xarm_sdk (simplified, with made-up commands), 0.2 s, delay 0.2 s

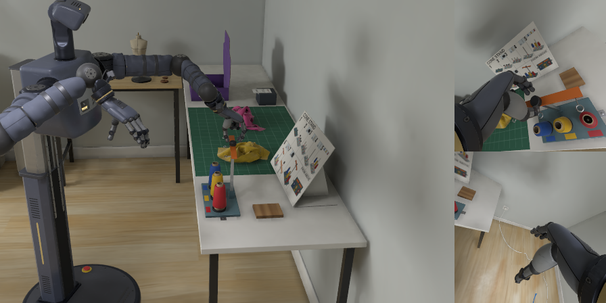R 439 -321 1248, 0 0 -100, 100 0 0, 96, tips 15 -12 123, 21 106 124, 4 106 125, -13 107 122, -28 104 102. L 641 202 1061, 0 0 -100, -85 -53 0, 34, tips 15 -22 125, 24 -71 126, 6 -71 126, -10 -40 66, -21 -39 60. Base. Camera 1103 -1666 1903, -23 88 -42, 96 26 2
right.set_servo_cartesian([439.1, -320.8, 1248.4, 180.0, 0.0, 90.0])
right.set_gripper_position(850)
right.move_thumb(15.0, -12.0, 123.1)
right.move_index(21.1, 105.7, 124.2)
right.move_middle(4.0, 106.3, 125.3)
right.move_ring(-12.5, 106.7, 121.6)
right.move_little(-28.1, 104.4, 102.2)
left.set_servo_cartesian([640.8, 202.2, 1061.4, 179.8, -0.1, -58.0])
left.set_gripper_position(301)
left.move_thumb(15.2, -22.3, 124.6)
left.move_index(23.6, -71.4, 125.6)
left.move_middle(6.4, -71.3, 125.7)
left.move_ring(-9.9, -39.8, 65.7)
left.move_little(-21.0, -38.6, 59.9)
base.move(0.0, 0.0, 0.0)

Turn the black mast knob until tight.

right.set_servo_cartesian([439.5, -321.1, 1248.4, 180.0, -0.1, 90.0])
left.set_servo_cartesian([639.9, 201.2, 1054.7, 179.5, 0.6, -9.4])
left.set_gripper_position(307)
left.move_thumb(15.4, -22.2, 124.6)
left.move_index(23.6, -71.5, 125.6)
left.move_middle(6.4, -71.2, 125.7)
left.move_ring(-10.0, -39.9, 66.0)
left.move_little(-20.6, -38.6, 60.0)
base.move(-0.1, 0.0, 0.0)
